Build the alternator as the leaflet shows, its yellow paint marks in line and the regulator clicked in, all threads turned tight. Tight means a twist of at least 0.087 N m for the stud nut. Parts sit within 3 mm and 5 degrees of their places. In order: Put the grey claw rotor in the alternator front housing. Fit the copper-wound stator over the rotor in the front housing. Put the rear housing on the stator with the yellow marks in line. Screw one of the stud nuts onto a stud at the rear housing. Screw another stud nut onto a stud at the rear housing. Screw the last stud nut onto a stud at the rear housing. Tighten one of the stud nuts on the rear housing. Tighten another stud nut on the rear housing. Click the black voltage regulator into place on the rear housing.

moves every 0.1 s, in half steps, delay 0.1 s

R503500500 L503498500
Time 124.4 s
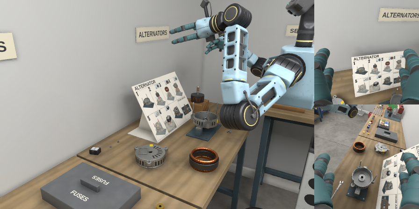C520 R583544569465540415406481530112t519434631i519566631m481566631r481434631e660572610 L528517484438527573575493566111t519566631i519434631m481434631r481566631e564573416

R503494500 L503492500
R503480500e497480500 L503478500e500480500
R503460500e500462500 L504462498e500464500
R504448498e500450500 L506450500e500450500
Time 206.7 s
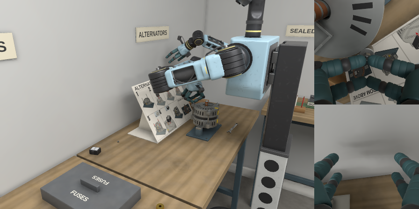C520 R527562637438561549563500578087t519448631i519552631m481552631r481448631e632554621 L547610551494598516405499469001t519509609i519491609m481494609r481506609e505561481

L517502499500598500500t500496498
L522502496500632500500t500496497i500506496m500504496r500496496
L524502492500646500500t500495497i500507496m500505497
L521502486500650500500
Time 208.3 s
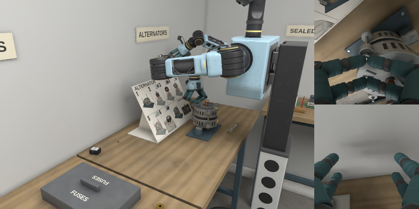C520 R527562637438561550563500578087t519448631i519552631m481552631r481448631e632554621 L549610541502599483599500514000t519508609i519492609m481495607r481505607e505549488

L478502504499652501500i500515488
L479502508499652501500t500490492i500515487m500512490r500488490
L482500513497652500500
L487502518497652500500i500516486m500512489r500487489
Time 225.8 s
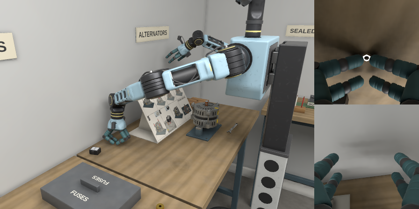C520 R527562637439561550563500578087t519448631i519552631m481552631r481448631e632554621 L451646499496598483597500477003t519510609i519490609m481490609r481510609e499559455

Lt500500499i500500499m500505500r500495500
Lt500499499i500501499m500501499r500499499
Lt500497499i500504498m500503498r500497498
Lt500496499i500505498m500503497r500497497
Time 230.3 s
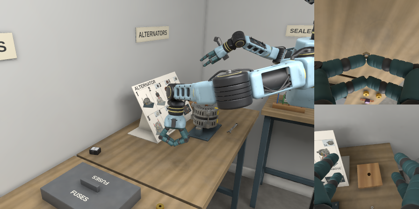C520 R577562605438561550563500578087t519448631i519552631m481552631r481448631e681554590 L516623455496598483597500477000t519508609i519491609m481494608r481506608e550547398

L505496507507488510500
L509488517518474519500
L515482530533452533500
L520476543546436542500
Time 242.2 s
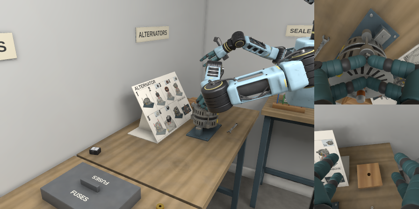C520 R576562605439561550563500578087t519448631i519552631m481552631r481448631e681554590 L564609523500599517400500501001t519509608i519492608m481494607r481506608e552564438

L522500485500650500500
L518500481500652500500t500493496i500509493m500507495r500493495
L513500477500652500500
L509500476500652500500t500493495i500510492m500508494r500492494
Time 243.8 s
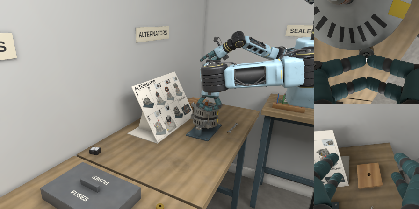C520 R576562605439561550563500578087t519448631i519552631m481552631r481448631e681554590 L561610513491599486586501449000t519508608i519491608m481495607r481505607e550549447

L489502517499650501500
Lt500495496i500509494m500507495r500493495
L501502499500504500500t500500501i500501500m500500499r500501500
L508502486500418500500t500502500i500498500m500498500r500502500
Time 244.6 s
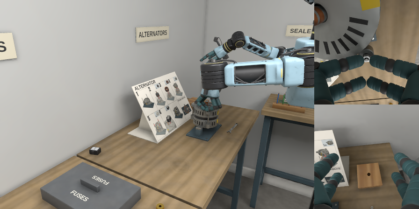C520 R577562606439561550563500578087t519448631i519552631m481552631r481448631e682554590 L561610514489598487579500438008t519513608i519488608m481491607r481509607e550549447

L524498495500350500500m500497501r500503501
L525498499500348500500i500501500
L523500505501348501500m500499501
L520500508501348501500t500500501
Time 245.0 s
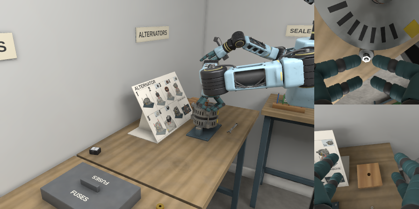C520 R577562606439561550563500578087t519448631i519552631m481552631r481448631e681554590 L565610513506598483594500533013t519515608i519485609m481486608r481514609e551554446

L516500512503350500500
L513498515501350499500
L508500518501350499500
L504500520501350499500
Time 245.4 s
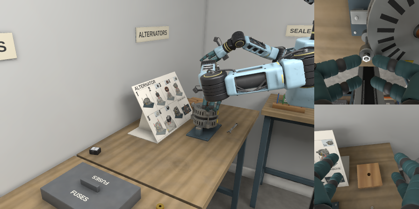C520 R576562606439561550563500578087t519448631i519552631m481552631r481448631e681554590 L568610516516599494533500594013t519515609i519486609m481486609r481514609e551558443

L499500521501350499500
L494498519500348500500
L489498517500348500500
L485498513500348500500
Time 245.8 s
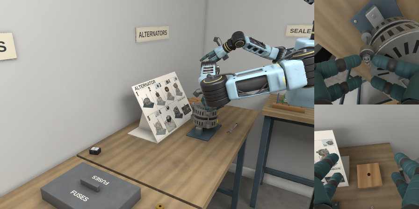C520 R576562606439561550563500578087t519448631i519552631m481552631r481448631e682554590 L568610520514599509448500585013t519515609i519486609m481486609r481514609e550561439

L482500511503350500500
L479498505503350500500e507522495
L477498501503350500500
L480500495501350499500t500495499i500505500m500505500r500495500
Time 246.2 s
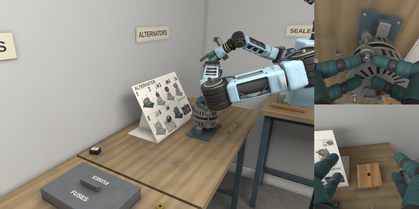C520 R576562606439561550563500578087t519448631i519552631m481552631r481448631e681554590 L564610523502599517401500513013t519515609i519486609m481486609r481514609e551564438

L480498492503348500500
L485500489501374501500t500495500m500505500
L491498492501422501500t500495500i500505500m500505500r500495500
Lt500500501i500505500m500505500r500495500
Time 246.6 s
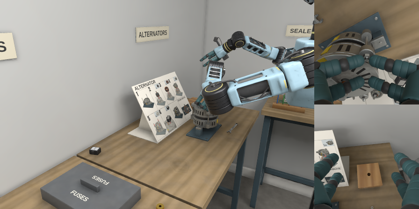C520 R576562606439561550563500578087t519448631i519552631m481552631r481448631e681554590 L560610522489598514422500437003t519510609i519490609m481490609r481509609e553567440

Lt500501500i500500501m500505500
L500502497t500497497i500504497m500503497r500497497
Lt500495497i500505496m500504496r500496496
L500502497500508500500m500504496
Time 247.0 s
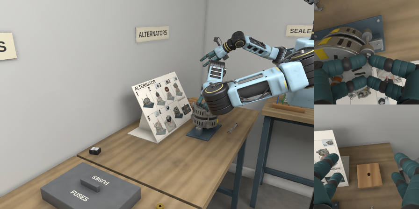C520 R577562606439561550563500578087t519448631i519552631m481552631r481448631e681554590 L560610521487598513428500431001t519509609i519492609m481494609r481506609e553567440

L507502501500550500500t500495497i500506496m500505496r500495496
L514502505500598500500t500495497i500507495
L520502505500634500500t500494497m500506496r500495496
L523502502500648500500
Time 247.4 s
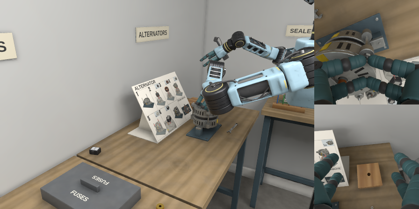C520 R577562606439561550563500578087t519448631i519552631m481552631r481448631e681554590 L561610522491598515414500449001t519509609i519492609m481494608r481506608e553566439

L524502498500652500500t500493496i500509494m500507495r500494495
L524502492500652500500
L522502488500652500500t500493495i500510492m500507494r500492494
L521502484500652500500
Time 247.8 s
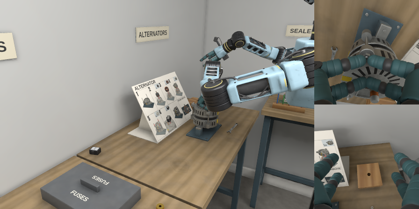C520 R577562606439561550563500578087t519448631i519552631m481552631r481448631e681555590 L566610522507599515410500543001t519509609i519491609m481495608r481506607e551562438

L516502479500654500500t500492494i500511491m500508493
L512502475500654500500i500512491m500509493r500491493
L507502474499654499500
L502502474499652499500t500491493i500513490m500510492r500490492
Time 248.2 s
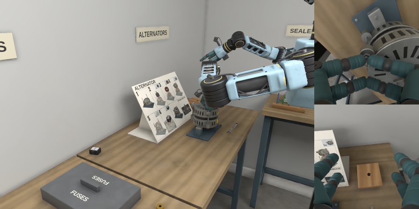C520 R577562606439561550563500578087t519448631i519552631m481552631r481448631e681555590 L568610519516599504477500597001t519509609i519491609m481495607r481505607e550559441

L496502475499652499500
L492502476499652499500i500514489m500511491r500489491
L488502478499654499500
L484502482499654499500t500490492i500515488m500512490r500488490
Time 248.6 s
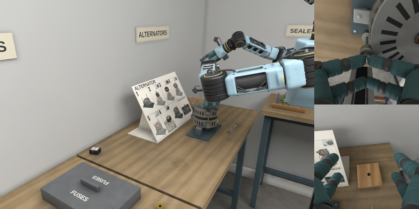C520 R577562605439561550563500578087t519448631i519552631m481552631r481448631e681555590 L568610515513599491551501586001t519508609i519491609m481495607r481505607e551556444

L480502487499654499500
L478502491499652499500t500489492i500516487m500513489r500488489
L479502497499652499500
L477502501497652500500
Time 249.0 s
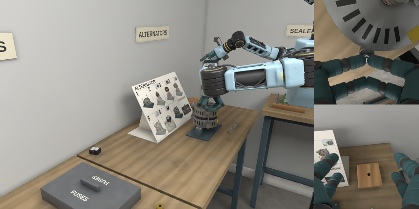C520 R577562605439561550563500578087t519448631i519552631m481552631r481448631e681555590 L564610513500599483600501503001t519508609i519491609m481495607r481505607e550552447

L480502506497654500500
L482502511497654500500
L485502516497654500500
L489502515499638501500t500492494i500513490m500510492r500490492
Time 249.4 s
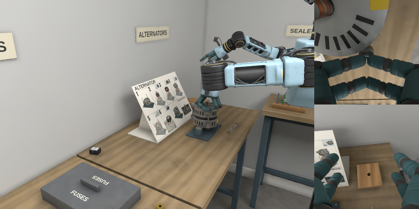C520 R577562605439561550563500578087t519448631i519552631m481552631r481448631e681555590 L560610514488599488573501432000t519508609i519492609m481495607r481505607e550549447

L496502504499554501500t500497498i500505497m500504497r500496497
L502502491500460500500t500501500i500499500m500499500r500501500
L511502483500388500500t500503500i500496500m500497500r500503500
L515502481500360500500t500506500i500494500m500495500r500505500
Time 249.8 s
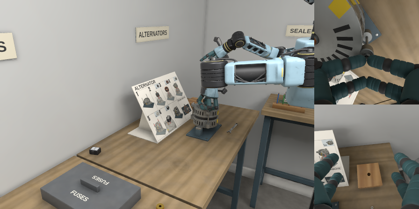C520 R577562606439561550563500578087t519448631i519552631m481552631r481448631e681555590 L559610516484598492546500411001t519509608i519492608m481493608r481506608e549548446

L521500484500350500500t500507500i500494500m500494500r500506500
L522498488500350500500t500504501m500494501r500506501
L522500491500348500500i500499500e506528500
L524500495501348501500e504530493
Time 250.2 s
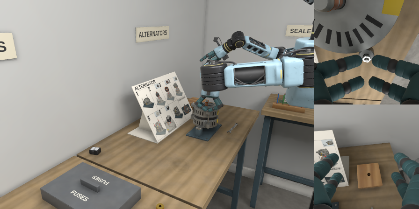C520 R576562606439561550563500578087t519448631i519552631m481552631r481448631e681554590 L562610513494598484595500468013t519515609i519486609m481488608r481512608e550550447

L523500502501348501500t500499500
L521500506500350500500
L519500512501350499500
L516500515501350499500
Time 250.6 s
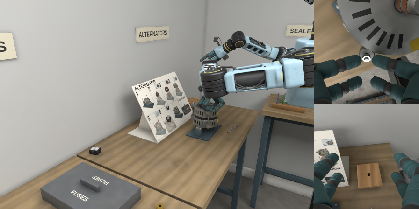C520 R576562606439561550563500578087t519448631i519552631m481552631r481448631e681554590 L567610514510599486578501563012t519514609i519486608m481486609r481514608e551556445

L512498516500350500500
L505498518500348500500
L501500520500348500500
L497500519503350500500
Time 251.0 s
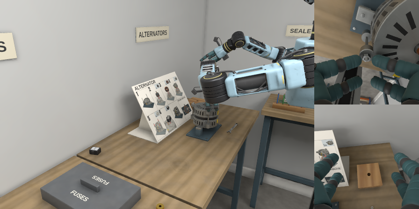C520 R576562606439561550563500578087t519448631i519552631m481552631r481448631e681554590 L568610518517599499501501600012t519514609i519486608m481486609r481514608e550559441

L492500517503350500500
L488498516503350500500
L484498512501348499500
L481498509501348499500e507522495
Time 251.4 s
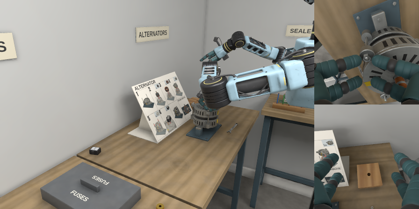C520 R576562606439561550563500578087t519448631i519552631m481552631r481448631e681554590 L567610521512599512430499572012t519514609i519486608m481486609r481514608e550561439

L478498504501348499500
L479498499500350500500t500495500i500504501m500505501r500496501
L480500492500350500500
L481500488501358501500t500495500i500505500m500505500r500495500
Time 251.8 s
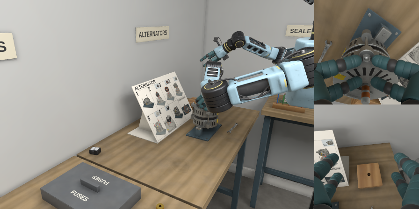C520 R576562606439561550563500578087t519448631i519552631m481552631r481448631e681555590 L563610523496599517402500480008t519512609i519487609m481488609r481512609e552565439

L487500491501398501500t500499500i500505500m500505500r500495500
L494498495501446501500t500501500i500501500m500505500r500495500
L498500496i500499500r500495500
Lt500496498i500503498m500503497r500497498
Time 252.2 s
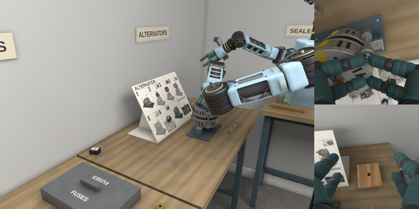C520 R577562605439561550563500578087t519448631i519552631m481552631r481448631e681555590 L560610521488598513426500432002t519510609i519491609m481493610r481508609e553567440

Lr500498497
Li500504497m500503496
L506500500500526500500i500504498r500498497
L510500504500574500500t500497498i500505497m500503497r500497497
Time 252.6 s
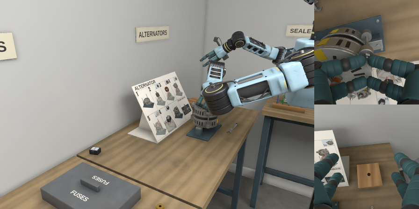C520 R576562606439561550563500578087t519448631i519552631m481552631r481448631e681555590 L560610521488598513426499433001t519509609i519491608m481494608r481507608e553567440

L517500505500616500500t500496498m500504497r500496497
L521500503500640500500t500496497i500506496
L524502500500648500500
L524502495500650500500t500495497i500507496m500505497r500495497
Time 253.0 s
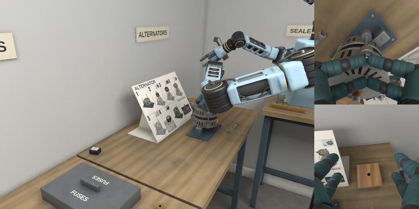C520 R576562606439561550563500578087t519448631i519552631m481552631r481448631e681555590 L563610523500599517400500501001t519509609i519491608m481494608r481506607e551564438

L524500489500652500500i500508495m500506496r500494496
L522500485500652500500
L518502481500652500500t500494496i500509494m500507495r500493495
L513502477500650500500
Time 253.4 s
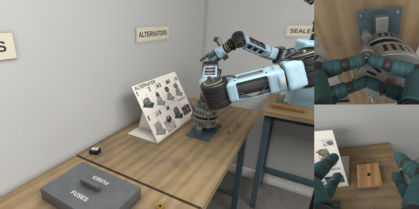C520 R576562606439561550563500578087t519448631i519552631m481552631r481448631e681555590 L567610521513599510438500578001t519509609i519491608m481495608r481506607e550561439

L509502476500650500500t500493495i500510493m500508494r500492494
L505500474499650499500
L499500475499652499500t500492494i500511492m500509493
L493500475499652499500i500512491r500491493
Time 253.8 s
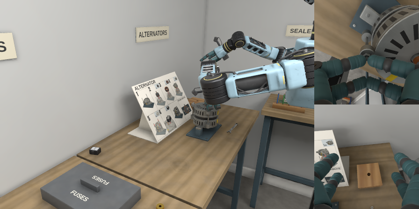C520 R577562606439561550563500578087t519448631i519552631m481552631r481448631e681555590 L568610517516599498510500599001t519509609i519491608m481495608r481506607e550558442

L489502476500652500500m500510492
L485502481500650500500t500491493i500513490r500490492
L482502484500650500500m500511491
L480500490497652500500i500514489r500489491
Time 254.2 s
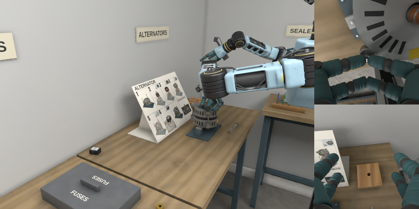C520 R577562606439561550563500578087t519448631i519552631m481552631r481448631e681555590 L566610514509599486584500555001t519509609i519491608m481495607r481506607e550555445

L479500494497652500500t500490492m500512490
L479500499499652501500i500515488r500488490
L479502505500650500500
L481502509499652501500t500489492i500516487m500513489r500487489
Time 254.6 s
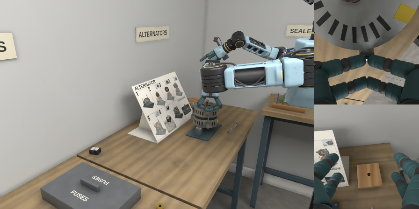C520 R576562606439561550563500578087t519448631i519552631m481552631r481448631e681555590 L561610513493599485591500459001t519508609i519491608m481495607r481505607e550550447

L485500513499652501500
L488500516499652501500
Lt500494496i500509494m500507495r500493495
L500502497500506500500t500501500i500500499m500500499r500501500
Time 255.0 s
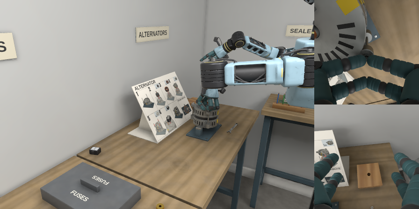C520 R577562606439561550563500578087t519448631i519552631m481552631r481448631e681555590 L559610516483598495531500405000t519508609i519491609m481495608r481505607e549547445

L505502486500420500500t500503500i500498500m500498500r500502500
L512502481500372500500t500505500i500495500m500496500r500504500
L516500482500358500500t500507501i500493501m500493500r500506500
L519500485501354501500t500504501i500493501
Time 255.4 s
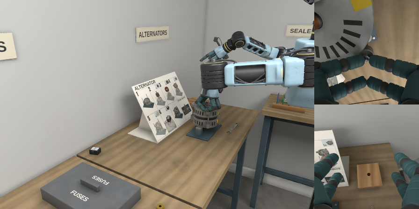C520 R577562606439561550563500578087t519448631i519552631m481552631r481448631e681555590 L560610514489598487577500436009t519513609i519488609m481491608r481510608e550549447

L521498489501354501500i500498501m500495501r500504501
L522500493500354500500r500503501
L524498498500354500500i500501500e506530497
L523500502500354500500
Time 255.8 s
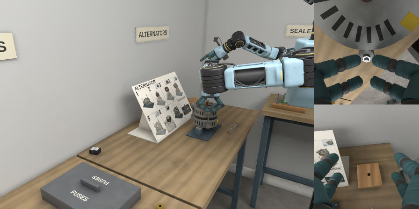C520 R577562606439561550563500578087t519448631i519552631m481552631r481448631e681555590 L564610513501599483600500506013t519515609i519485609m481487609r481514608e550551447

L520500508500356500500
L517500511500356500500
L515498514500356500500m500499500
L512498516501354501500
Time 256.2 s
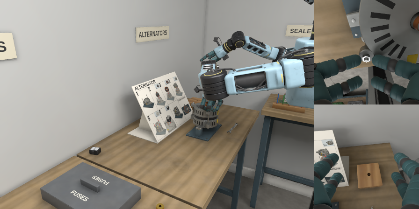C520 R576562606439561550563500578087t519448631i519552631m481552631r481448631e681554590 L567610515513599489561501579013t519515609i519485609m481486609r481514609e551556445

L505498518503354500500
L501500520503354500500
L497500519501354499500
L492500517501354499500
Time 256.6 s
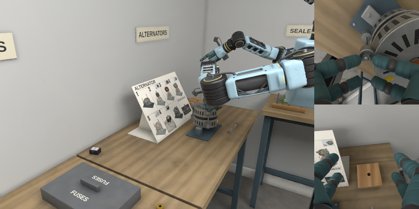C520 R576562606439561550563500578087t519448631i519552631m481552631r481448631e682554590 L568610519516599505469500595013t519515609i519485609m481485609r481514609e550560440

L488498516501354499500t500495500i500505500m500505500r500495500
L484498512501354499500
L485500508500380500500t500495500i500505500m500505500
L492498503500426500500t500495500i500505500m500505500r500495500
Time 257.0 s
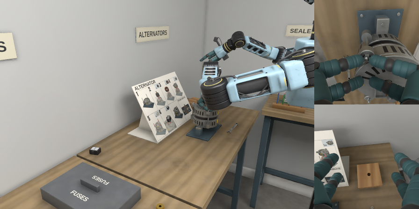C520 R576562606439561550563500578087t519448631i519552631m481552631r481448631e681554590 L565610522507599516409500541004t519510609i519489609m481490609r481510609e551562438

Lt500500499i500500499m500505500r500495500
Lm500505500r500495500
Lt500497498i500504498m500502498r500498498
Li500505497m500502497r500498497
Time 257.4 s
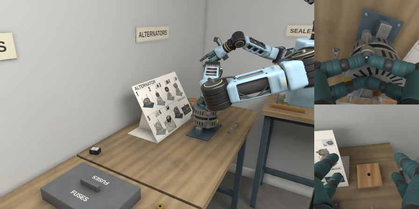C520 R576562606439561550563500578087t519448631i519552631m481552631r481448631e681554590 L565610523505599516404500528002t519509608i519491608m481493610r481507609e551563438

L503500497501508501500i500505498
L508502494500548500500t500496498m500503497
L515502489500594500500i500505497r500497498
L518502484500628500500i500506496m500504497
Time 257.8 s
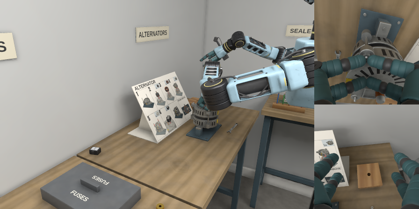C520 R577562606439561550563500578087t519448631i519552631m481552631r481448631e681554590 L566610522508599515413500549001t519508609i519491608m481494608r481506608e551562438

L516502479500642500500t500495497r500496497
L513502477500646500500
L509502476499646499500t500494496i500508495m500505496r500495496
L503502473499646499500
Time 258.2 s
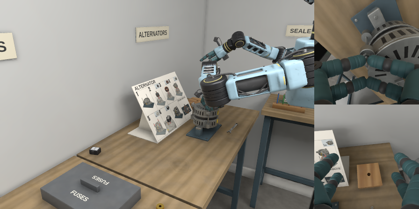C520 R577562606439561550563500578087t519448631i519552631m481552631r481448631e681554590 L568610519515599505467500595001t519508609i519491608m481494607r481506607e550560440

L499502475499648499500i500509494m500506496r500494496
L493502475499648499500
L489502476499648499500t500493495i500510493m500507495r500493495
L485502481499648499500
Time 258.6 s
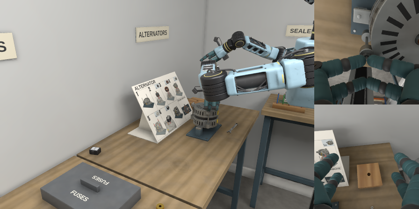C520 R577562606439561550563500578087t519448631i519552631m481552631r481448631e681554590 L568610515514599491550501586001t519508609i519491608m481494607r481506607e550557444

L482502484499646499500t500493495i500511492m500508494r500492494
L478502488499646499500
L477502492499648499500t500492494i500512491m500509493r500491493
L477502498499648501500
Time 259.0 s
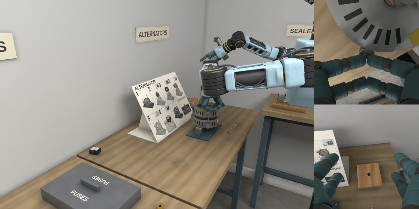C520 R577562605439561550563500578087t519448631i519552631m481552631r481448631e681554590 L564610513501599483600500508000t519508609i519491608m481495607r481505607e550552447

L479502502499648501500t500491493i500513490m500510492r500490492
L480502506499648501500
L484502512497648500500t500490493i500514489m500511491
L486502515497648500500t500490492i500515488r500489491
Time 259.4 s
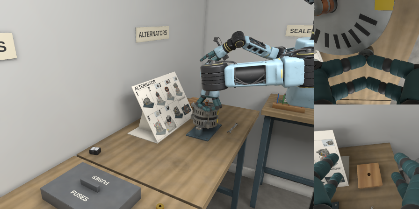C520 R576562605439561550563500578087t519448631i519552631m481552631r481448631e681554590 L560610514487599488571501429000t519508609i519491608m481495607r481505607e550548446

L491502516499640501500i500515487m500512490r500489490
L495502512499600501500
hold
hold
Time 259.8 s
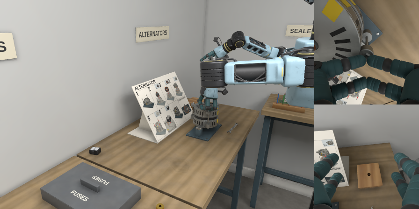C520 R576562606439561550563500578087t519448631i519552631m481552631r481448631e681554590 L559610517483598497518500402000t519508609i519491608m481495607r481505607e549546445

hold
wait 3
Rt500497500i500503500m500502500r500498500
Rt500493501i500507501m500507501r500493501
Rt500488500i500512500m500512500r500488500
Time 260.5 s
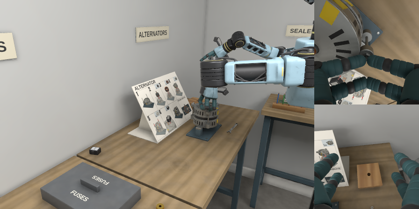C520 R577562606439561550563500578090t519447631i519553631m481553631r481447631e681554590 L559610517483598498514500401000t519508609i519491608m481495607r481505607e549546445

Rt500489500i500512500m500512500r500488500
Ri500508499m500508499r500492499
Lm500511490r500490490
Lt500489491i500516486m500511489
